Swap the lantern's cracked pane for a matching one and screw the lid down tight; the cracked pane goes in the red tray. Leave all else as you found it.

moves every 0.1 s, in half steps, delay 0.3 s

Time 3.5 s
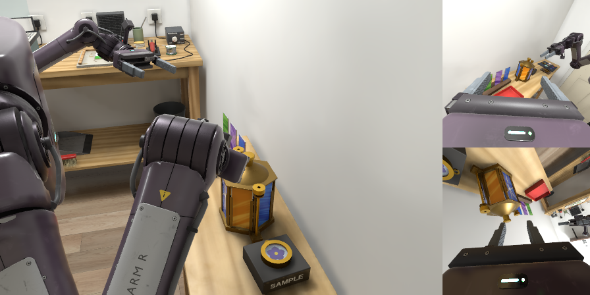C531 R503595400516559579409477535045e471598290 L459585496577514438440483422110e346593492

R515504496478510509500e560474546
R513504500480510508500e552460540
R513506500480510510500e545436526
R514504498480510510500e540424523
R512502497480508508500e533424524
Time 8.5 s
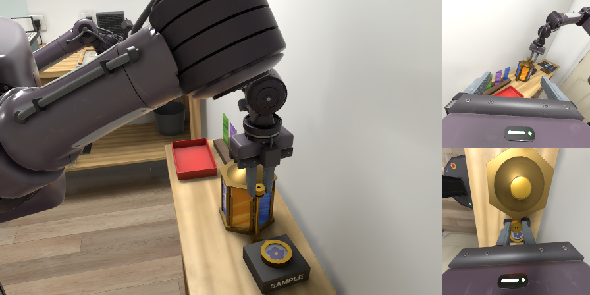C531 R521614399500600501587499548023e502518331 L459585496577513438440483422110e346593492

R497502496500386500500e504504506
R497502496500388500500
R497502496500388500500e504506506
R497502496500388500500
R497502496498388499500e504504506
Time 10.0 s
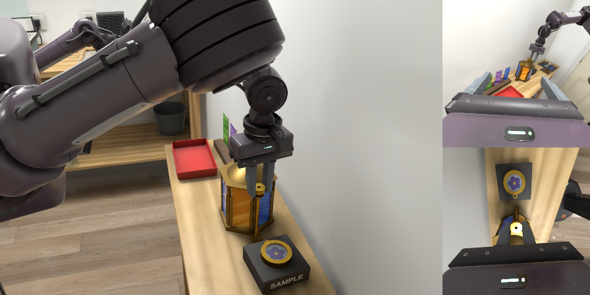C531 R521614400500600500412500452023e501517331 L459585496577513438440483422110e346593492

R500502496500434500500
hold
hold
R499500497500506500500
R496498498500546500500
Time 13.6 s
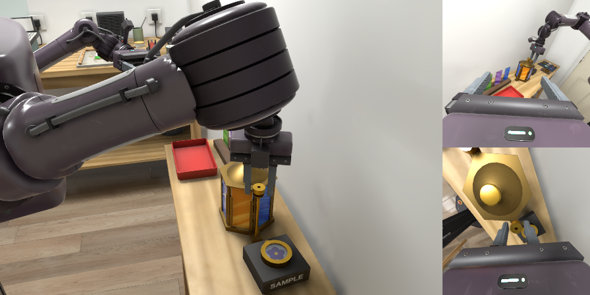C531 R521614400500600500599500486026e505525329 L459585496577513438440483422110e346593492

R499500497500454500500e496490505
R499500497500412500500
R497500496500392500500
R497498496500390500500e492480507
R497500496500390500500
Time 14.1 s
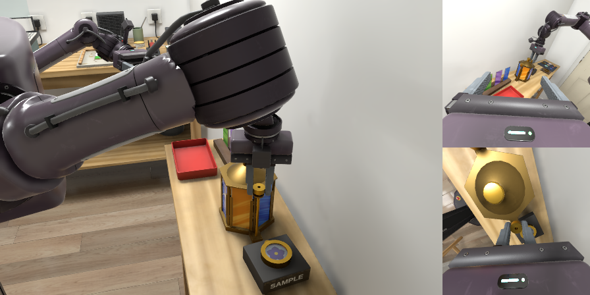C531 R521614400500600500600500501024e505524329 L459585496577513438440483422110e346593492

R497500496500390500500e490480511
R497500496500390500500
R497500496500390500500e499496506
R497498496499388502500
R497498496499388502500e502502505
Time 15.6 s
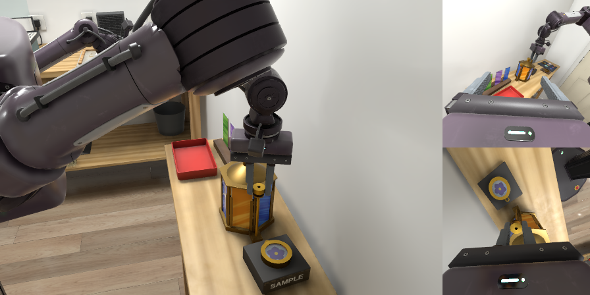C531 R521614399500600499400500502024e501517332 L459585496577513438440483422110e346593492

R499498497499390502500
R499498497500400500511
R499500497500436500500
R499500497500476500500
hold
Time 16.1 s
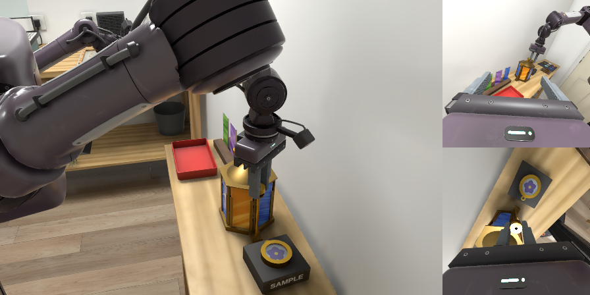C531 R521614399500600500448500414024e501517332 L459585496577513438440483422110e346593492

R499498497500500500500
hold
hold
hold
hold
hold
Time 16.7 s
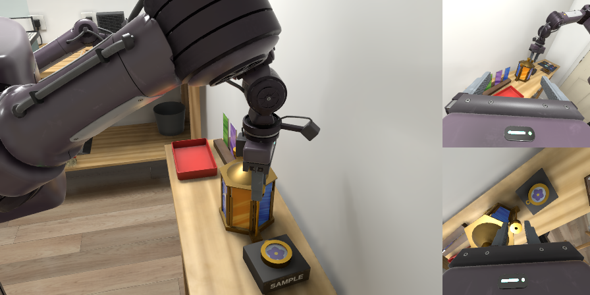C531 R521614399500600500475500403035e500516332 L459585496577513438440483422110e346593492

hold
R498498495
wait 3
R499500497500546500500
R499500497500592500500
R500500496500610500500
R500500496500610500500
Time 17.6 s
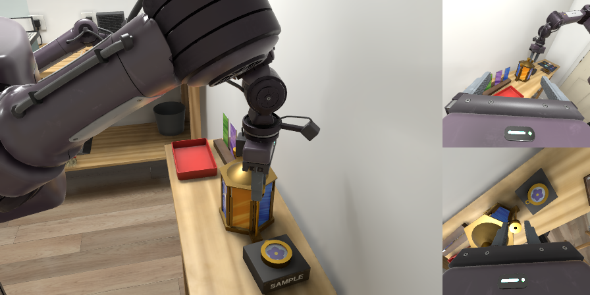C531 R521614399500600500475500403035e500516332 L459585496577513438440483422110e346593492

R499498497500610500500
R496498498501610498500e507514499
R497500496501612498500
R499500497500610500500e507512499
R499500497500610500500e501500503
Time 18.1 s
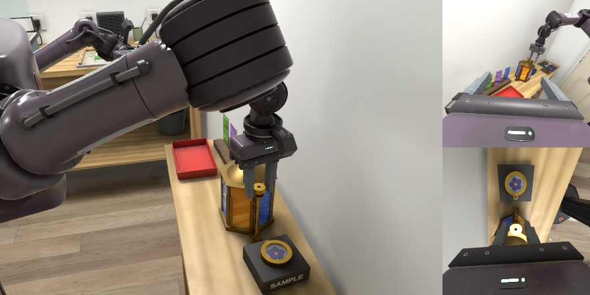C531 R521614399500600499406499465035e504522330 L459585496577513438440483422110e346593492

R498498499500610500500
R499498497500610500500e502506501
R499500497501612498500e499496502
R499498497501612498500
R499498497500610500500e501500503
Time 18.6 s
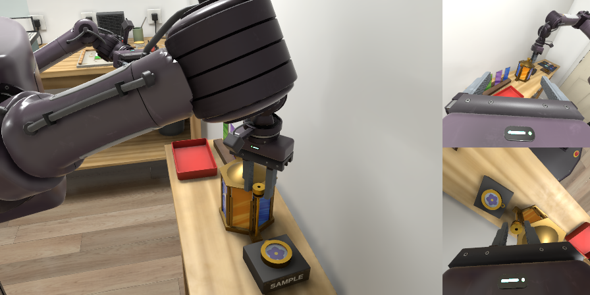C531 R520614399499600499423500564035e504524329 L459585496577513438440483422110e346593492

R499500497500610500500e498496504
R499498497500610500500
R499500497500610500500e501502503
R499500497500612500500e498494504
R499498497500610500500
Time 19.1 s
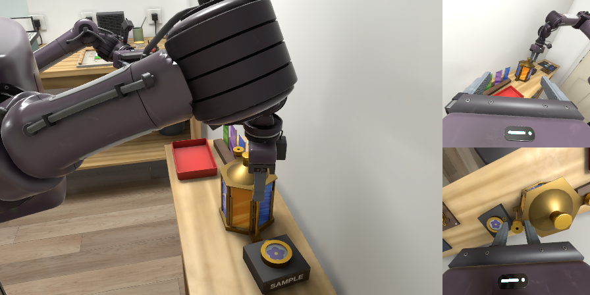C531 R521614399500600500517500599035e504524329 L459585496577513438440483422110e346593492

R499498497500610500500e501498503
R499500497501612498500e498496504
R499498497501612498500
R497500496500610500500e501500503
R499500497502610501500e499494506
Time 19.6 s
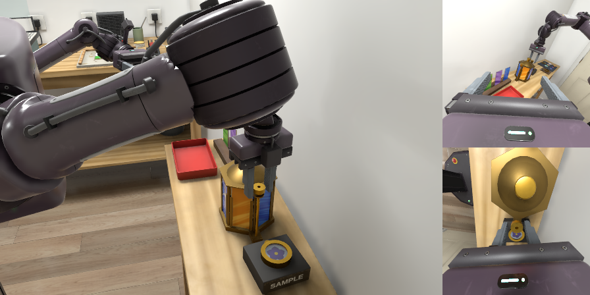C531 R521614399500600500594500535035e504524329 L459585496577513438440483422110e346593492

R499498497502610501500
R499500497500604500500e505508504
R499500497500564500500
R499498497500522500500
hold
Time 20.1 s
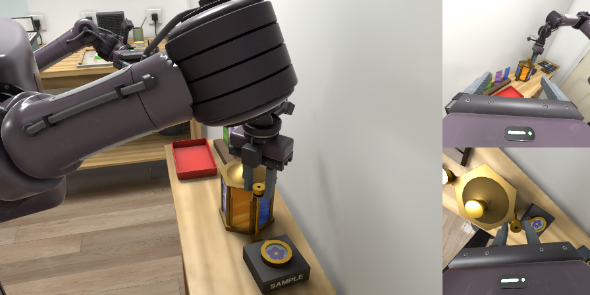C531 R520614399500600500577500436035e505525329 L459585496577513438440483422110e346593492

R499500497500500500465
hold
hold
hold
hold
R500498496
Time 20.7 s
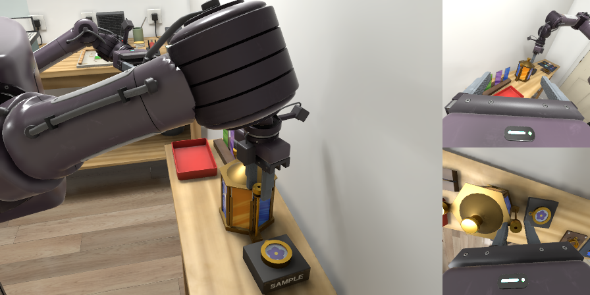C531 R521614399500600500556500417035e505525329 L459585496577513438440483422110e346593492

R500498496500492500500
R500498496500454500500e496490505
R500498496500412500500
R500498496500392500500e492480507
R499498497500390500500
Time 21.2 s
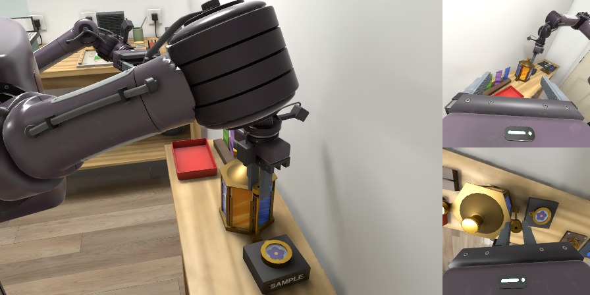C531 R520614399500600500558500418025e505525329 L459585496577513438440483422110e346593492

R497498496500390500500
R497498496500388500500e489480508
R497498496500388500500
R497498496500390500500e497494505
R497498496500390500500
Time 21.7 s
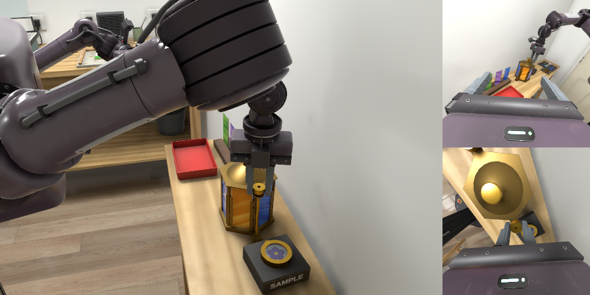C531 R521614399500600500600500499025e503520330 L459585496577513438440483422110e346593492

R495498496500388500500e502500505
R495498496500388500500
R495498496500390500500e502500505
R495498496500390500500e505508504
R495498496500390500500
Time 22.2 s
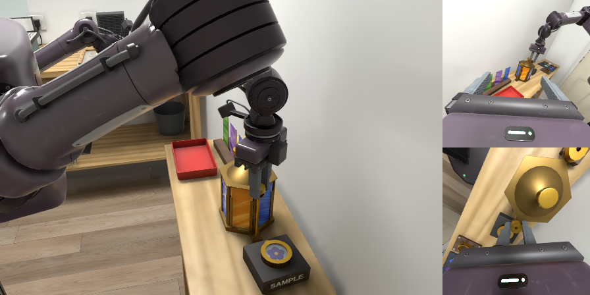C531 R521614399500600500551500586025e501518331 L459585496577513438440483422110e346593492

R498498495499388502500e501500507
R496498494499388502500
R498498495500390500500e499498506
R498498495500390500500e503506504
R498498495500390500500
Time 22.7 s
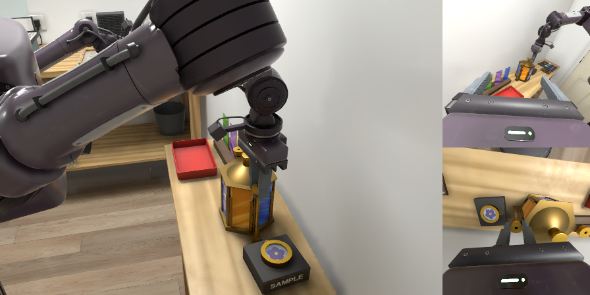C531 R521614399500600500451500587024e501518331 L459585496577513438440483422110e346593492

R498498495500390500500e503502504
R499498493500390500500
R499498493500388500500e503502504
R499498493498388499500
R501498494498390499500
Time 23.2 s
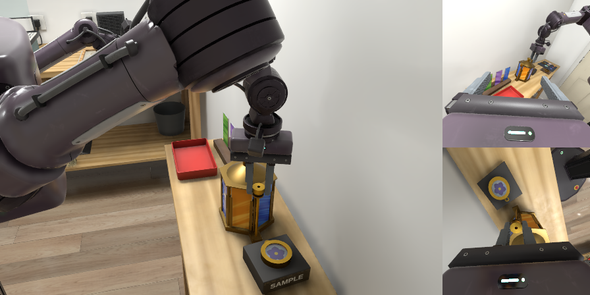C531 R520614400500600500400500502024e501517331 L459585496577513438440483422110e346593492

R501498494500392500500
R501498494500400500511
R501498494500436500500
R501498494500476500500
hold
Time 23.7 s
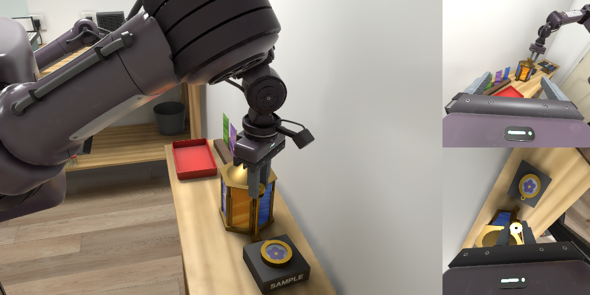C531 R520614399500600500448500414024e500515332 L459585496577513438440483422110e346593492

hold
hold
hold
hold
hold
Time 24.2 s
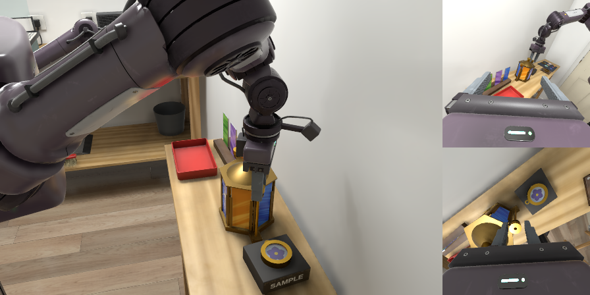C531 R521613399500600500475500403035e499514332 L459585496577514438440483422110e346593492

hold
hold
R499500497500546500500
R499500497500592500500
R499498497501608498500
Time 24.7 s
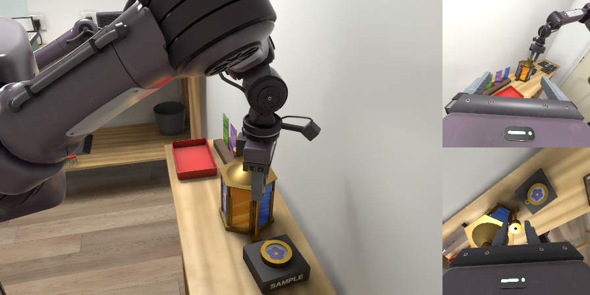C531 R521613399500600500475500403035e499514332 L459585496577513438440483422110e346593492

R499498497500610500500
R499498497500612500500
R499500497500612500500
R497500496500610500500e507516499
R499498497500610500500
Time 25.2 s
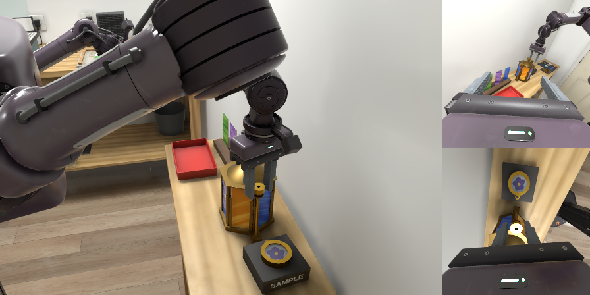C531 R521613399500600500410499456035e502519331 L459585496577513438440483422110e346593492

R499498497500610500500
R498500499500610500500e504506502
R499500497500610500500e499496506
R499498497501610498500
R497500496500612500500e499498502
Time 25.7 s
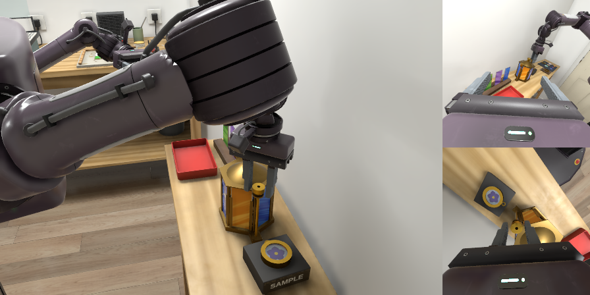C531 R521613399499600500417499556035e504524329 L459585496577513438440483422110e346593492

R499500497500612500500
R499498497500610500500e504506502
R499500497500610500500e500498504
R499498497500610500500
R499498497500610500500e501502503
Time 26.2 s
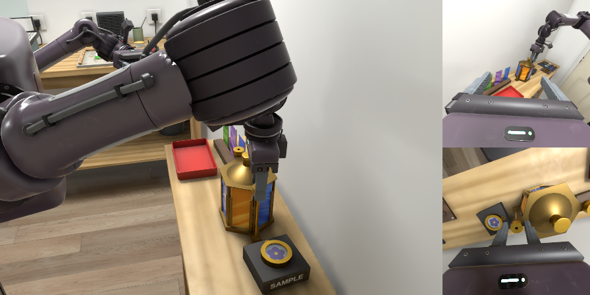C531 R520613399499600500507500600035e504524329 L459585496577513438440483422110e346593492

R499500497500610500500e497494505
R499498497500610500500
R499498497500612500500e504506502
R499500497500612500500e499494506
R499500497500610500500
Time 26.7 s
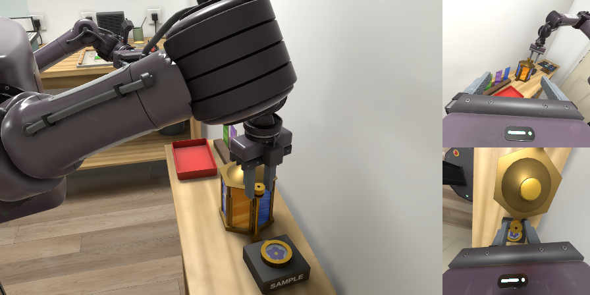C531 R521613399500600500589500545035e504523329 L459585496577513438440483422110e346593492

R497498496500610500500e500500504
R499500497500610500500e498494504
R499498497500604500500
R499500497500566500500
R499500497
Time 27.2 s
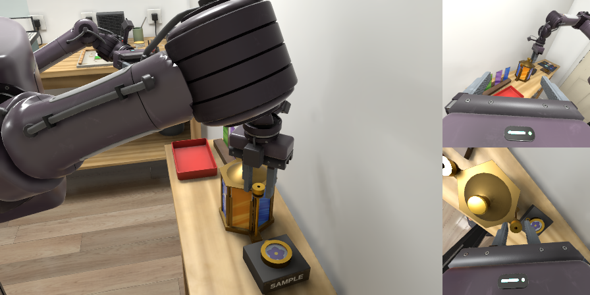C531 R521613399500600500583500445035e504524329 L459585496577513438440483422110e346593492

hold
R499498497500500500465
R499498497
hold
hold
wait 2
